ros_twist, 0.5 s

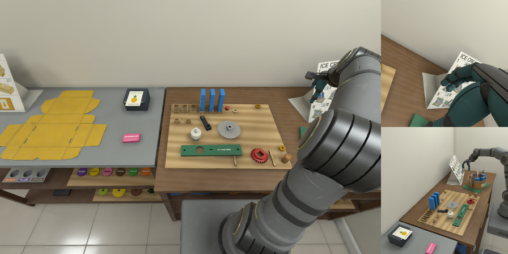R 484 -286 1140, 6 -5 -100, 88 -48 8, 65, tips 13 0 105, 20 78 105, 6 78 105. Base. Head 0 52. Camera 14 158 1542, 61 0 -79, 0 -100 0

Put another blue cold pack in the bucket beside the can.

twist: {linear: {x: 0.106, y: 0.213, z: 0.000}, angular: {x: 0.02, y: 0.05, z: 0.27}}
gripper: {position: 0.065}
thumb: {thumb_x: 0.000, thumb_y: 0.000, thumb_z: 0.000}
index: {index_x: 0.000, index_y: 0.000, index_z: 0.000}
middle: {middle_x: 0.000, middle_y: 0.000, middle_z: 0.000}
cmd_vel: {linear: {x: 0.000, y: 0.000}, angular: {z: 0.000}}
head: {pan: 0.00, tilt: 0.00}
